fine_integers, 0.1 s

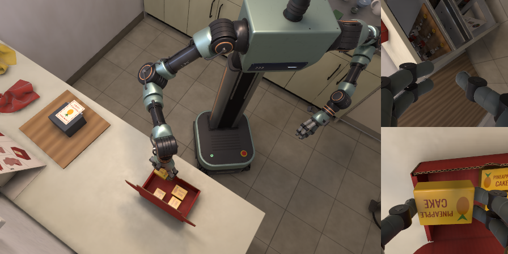R 430 -471 124, 8 -7 -99, 63 78 0, 58, tips 0 -37 146, 12 37 147, -12 37 147. L 296 208 104, 45 -63 -64, 0 71 -70, 25, tips 0 22 145, 12 -20 147, -12 -20 147. Base. Camera 757 -469 1244, -42 11 -90, 9 99 8
42975,-47126,12426,10155,28661,-566,5753,0,-3717,14560,1151,3748,14653,-1152,3746,14654,29562,20760,10390,-2492,24996,-10292,2459,0,2176,14498,1151,-1994,14656,-1151,-1991,14685,0,0,0

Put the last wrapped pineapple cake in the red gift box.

42997,-47185,12405,10160,28656,-530,4267,0,-2774,14440,1152,2978,14572,-1152,2977,14570,29600,20717,10400,-2488,25006,-10254,2412,0,2157,14493,1152,-1946,14649,-1151,-1985,14690,-293,784,464
